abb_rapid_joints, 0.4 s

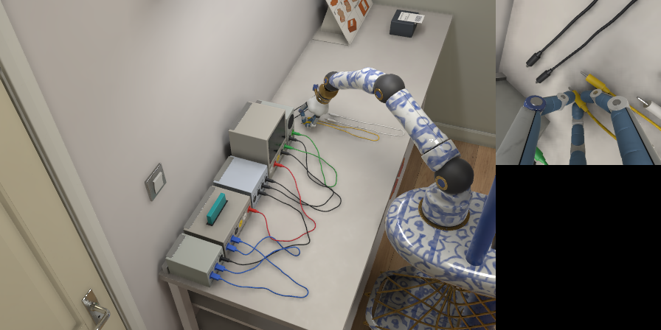R joints 33 59 -2 64 25 40 127, 657 -332 838, 41 2 -91, -91 -3 -41, 10, tips 0 -14 145, 12 6 146, -10 5 146. Torso joints 512. Base. Camera 68 1230 2287, 35 -61 -71, -90 -43 -8
MoveAbsJ [33.1,59.1,-2.2,63.9,25.1,39.8,127.2], vmax, fine, tool0;
g_MoveTo 9.8;
Set_thumb [0.0,-14.1,145.0];
Set_index [12.0,5.8,145.6];
Set_middle [-10.3,4.6,145.6];
Set_torso [512.1];
Set_base [0.0,0.0,0.0];

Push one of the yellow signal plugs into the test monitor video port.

MoveAbsJ [32.9,58.3,-2.5,63.9,25.0,40.8,127.6], vmax, fine, tool0;
g_MoveTo 0.0;
Set_thumb [0.0,-4.1,140.0];
Set_index [-6.1,-2.2,134.5];
Set_middle [8.7,-2.6,134.6];
Set_base [-0.1,0.0,0.0];
